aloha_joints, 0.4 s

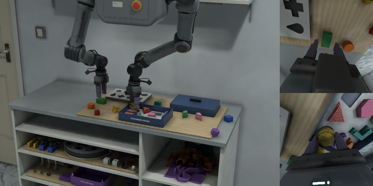R joints 34 -5 -99 61 -54 -46 10, 230 90 62, 0 0 -100, -71 -71 0, 55. L joints -17 11 11 88 -40 -69 -61, 295 340 73, 0 0 -100, -100 3 0, 54. Torso joints 750. Base. Camera -1766 -760 928, 87 36 -34, 38 -92 1
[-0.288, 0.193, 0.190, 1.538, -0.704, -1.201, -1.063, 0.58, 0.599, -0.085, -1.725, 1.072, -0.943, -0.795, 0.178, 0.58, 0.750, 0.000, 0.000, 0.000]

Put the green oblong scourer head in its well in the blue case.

[-0.288, 0.193, 0.191, 1.538, -0.704, -1.201, -1.063, 0.58, 0.597, -0.086, -1.731, 1.061, -0.926, -0.787, 0.167, 0.48, 0.750, 0.000, 0.000, 0.000]
